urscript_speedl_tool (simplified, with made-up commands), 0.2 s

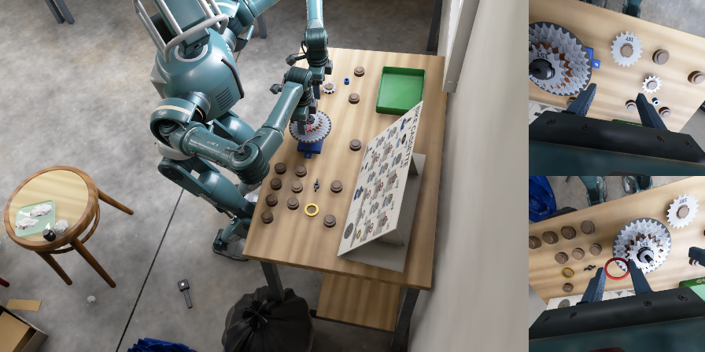R -46 1292 1002, 0 100 0, 25 0 97, 41. L 11 1322 1180, 1 100 -1, 24 0 97, 71. Base. Camera 1462, -11 84 53, 99 13 0

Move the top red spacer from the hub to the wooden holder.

right: speedl(in_tool([0.010, -0.221, 0.155, 0.00, 0.00, 0.00]), a=5)
right: rq_move(182)
left: speedl(in_tool([0.017, -0.232, -0.133, 0.00, 0.00, 0.00]), a=5)
left: rq_move(91)
set_base([0.000, 0.000, 0.00])
